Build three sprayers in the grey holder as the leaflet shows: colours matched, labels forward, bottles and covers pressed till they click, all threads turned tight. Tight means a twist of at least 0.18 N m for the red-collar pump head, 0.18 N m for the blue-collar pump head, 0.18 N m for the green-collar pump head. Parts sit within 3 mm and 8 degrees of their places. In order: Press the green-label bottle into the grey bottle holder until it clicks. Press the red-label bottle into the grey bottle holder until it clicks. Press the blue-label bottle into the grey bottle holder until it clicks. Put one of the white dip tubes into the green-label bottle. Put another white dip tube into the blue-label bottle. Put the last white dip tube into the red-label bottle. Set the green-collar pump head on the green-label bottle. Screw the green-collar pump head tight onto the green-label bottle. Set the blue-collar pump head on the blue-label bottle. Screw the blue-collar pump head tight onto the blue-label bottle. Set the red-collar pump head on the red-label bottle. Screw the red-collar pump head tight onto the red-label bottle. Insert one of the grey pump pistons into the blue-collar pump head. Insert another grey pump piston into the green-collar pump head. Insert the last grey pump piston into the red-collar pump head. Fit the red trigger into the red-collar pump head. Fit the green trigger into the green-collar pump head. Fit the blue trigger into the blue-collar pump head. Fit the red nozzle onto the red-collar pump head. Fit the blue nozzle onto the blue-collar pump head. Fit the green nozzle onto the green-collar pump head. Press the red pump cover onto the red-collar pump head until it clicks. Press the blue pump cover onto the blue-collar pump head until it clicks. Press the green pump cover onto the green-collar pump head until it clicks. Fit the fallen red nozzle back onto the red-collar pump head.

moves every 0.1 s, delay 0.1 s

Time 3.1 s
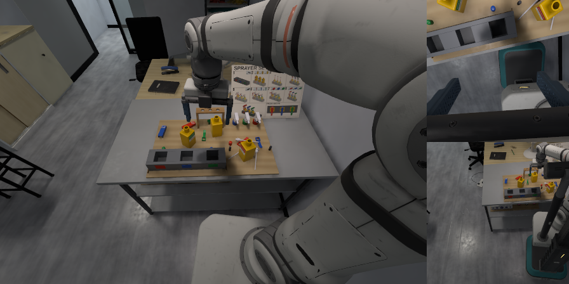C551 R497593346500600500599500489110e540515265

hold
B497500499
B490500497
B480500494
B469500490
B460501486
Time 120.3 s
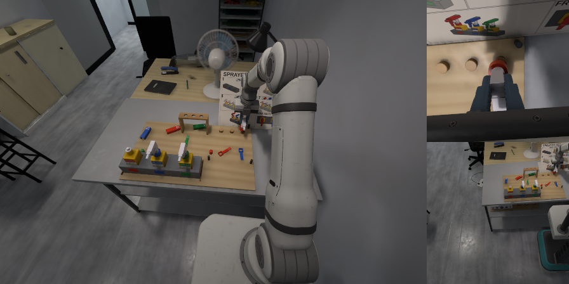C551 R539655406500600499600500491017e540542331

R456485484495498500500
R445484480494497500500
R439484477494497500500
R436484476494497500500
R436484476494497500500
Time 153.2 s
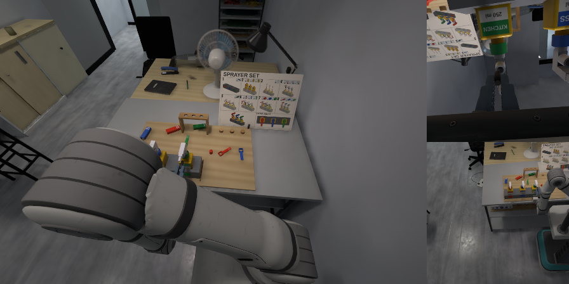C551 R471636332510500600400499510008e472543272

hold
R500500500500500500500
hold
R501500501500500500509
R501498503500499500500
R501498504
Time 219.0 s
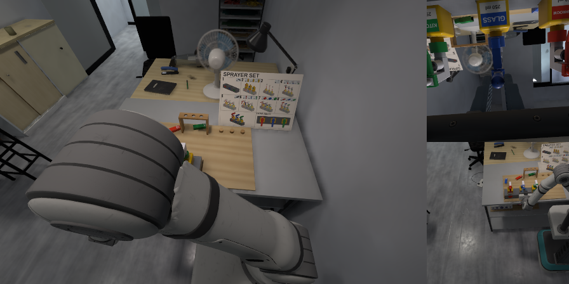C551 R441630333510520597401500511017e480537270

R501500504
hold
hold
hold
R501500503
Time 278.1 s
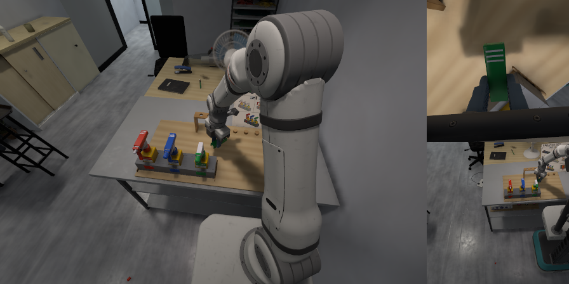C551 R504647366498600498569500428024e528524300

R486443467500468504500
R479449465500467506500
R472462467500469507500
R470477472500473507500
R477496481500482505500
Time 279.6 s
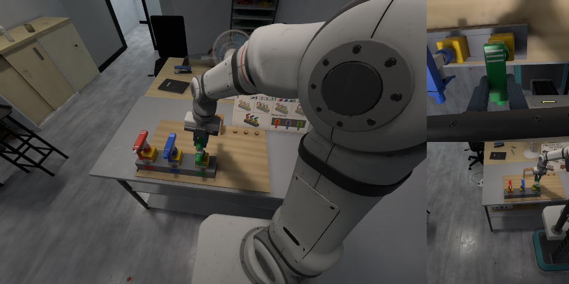C551 R489626346487599495598512486024e532517279

R500505500
R498503500
R497501500
R497501500
R498502501
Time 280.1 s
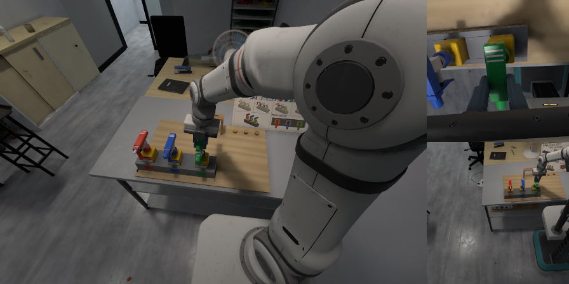C551 R488627346488599496598511486024e532517280

R500504500500500497500
R500505500501500494500
R500508500503500491500
R500508500505500492500
R500506500504500495500
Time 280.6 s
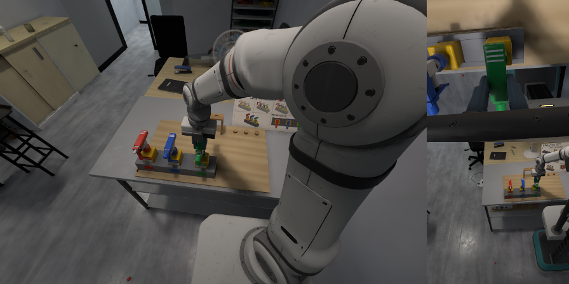C551 R488629346498600499599501486024e529518281

R500505500502500498500
R501504501
hold
hold
hold
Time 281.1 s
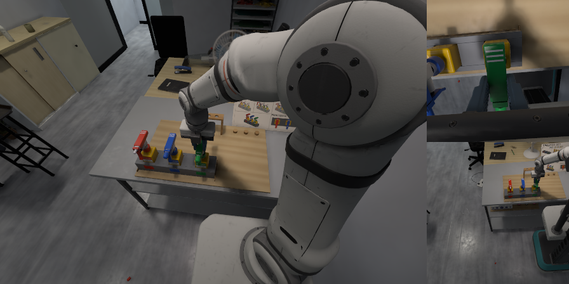C551 R488631346500600501599500486024e529518282

hold
R500505500
R500509500
R500512500
R501515500
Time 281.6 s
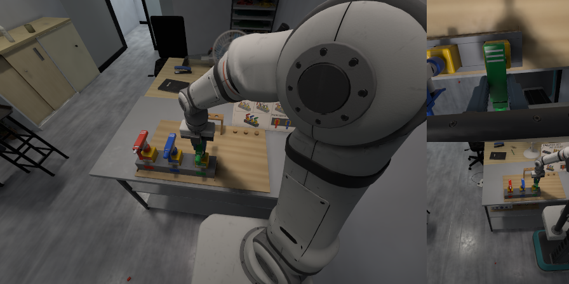C551 R488631347500600501599500486024e528518283

hold
hold
R501510501
R501505500
R501501500
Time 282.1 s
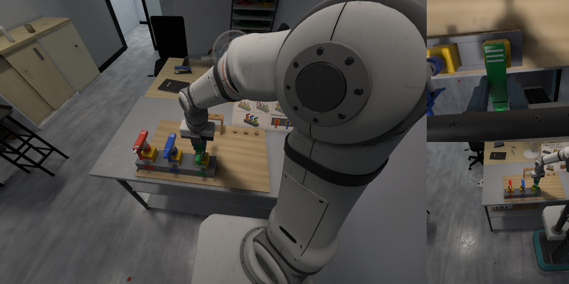C551 R488631346500600501599500486024e529518282

R501498500
hold
hold
hold
hold
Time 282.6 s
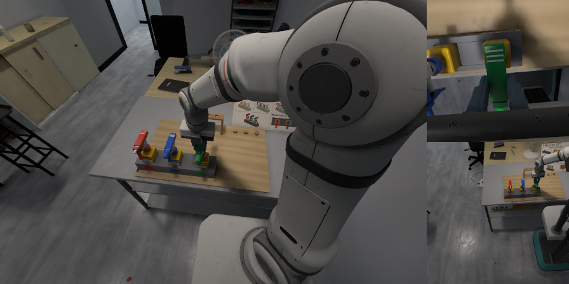C551 R489631346500600501599500486024e529518282

R500498500500500500510
hold
hold
hold
hold
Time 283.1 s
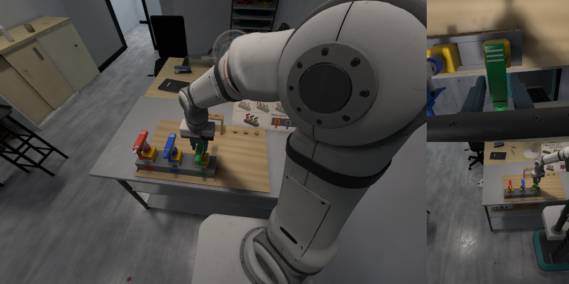C551 R488630346500600501599500486034e529518282

hold
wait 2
R501489500
R501478501500500499497
R504464502
R507459504
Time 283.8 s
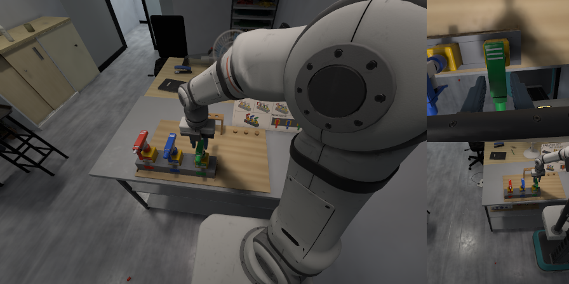C551 R489625346501600501599499486031e531517278

R510463505
R510474505
R506487503500500500500
hold
R500500500
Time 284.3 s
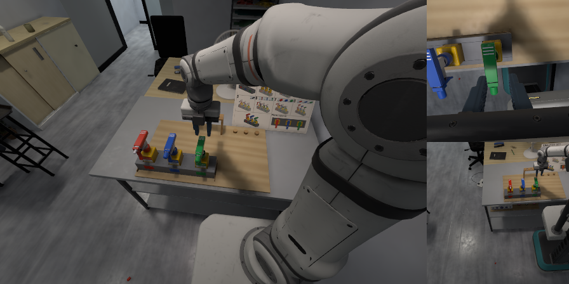C551 R493611348501600501599500486031e535516273

hold
hold
hold
B498500501
B491500504
B480500508
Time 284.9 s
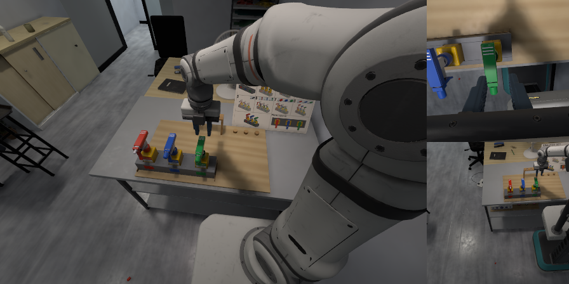C551 R492611348501600501599499486031e535516272

B470500514
B461499521
B454499527
R499500499 B448499530
B445499531
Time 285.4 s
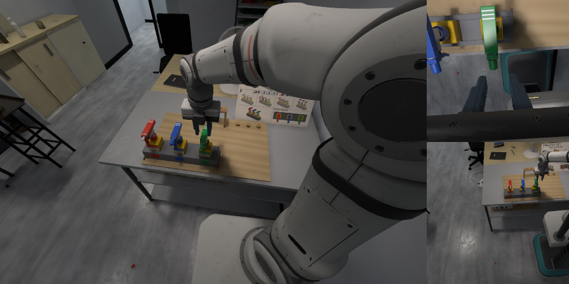C551 R492611348501600501599499486031e534516271

B444498534
B446498534
B451498532
B458498529
B466497524
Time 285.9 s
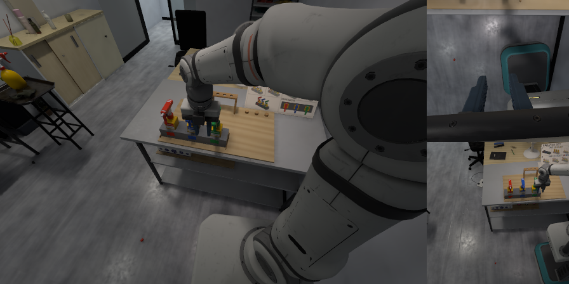C551 R492611348501600501599499486031e534516272

B475497518
R501500501 B486497510
B496496506
B502496510
B506496520
